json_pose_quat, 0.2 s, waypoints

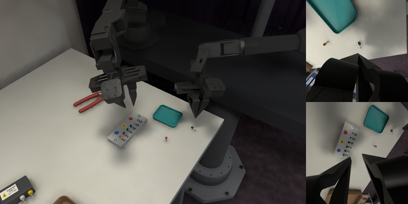R 501 -154 940, -7 21 -97, -64 74 21, 23. L 360 0 861, 37 19 -91, -71 69 -15, 0. Camera 846 181 1433, -57 -41 -71, -58 82 -1
{"right": {"position": [0.501, -0.154, 0.940], "rotation": [0.003, -0.343, 0.933, 0.114], "gripper": 0.023}, "left": {"position": [0.360, 0.000, 0.861], "rotation": [0.213, -0.393, 0.895, 0.012], "gripper": 0.000}}

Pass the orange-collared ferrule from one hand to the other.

{"left": {"position": [0.360, -0.001, 0.861], "rotation": [0.212, -0.385, 0.898, 0.014], "gripper": 0.007}}
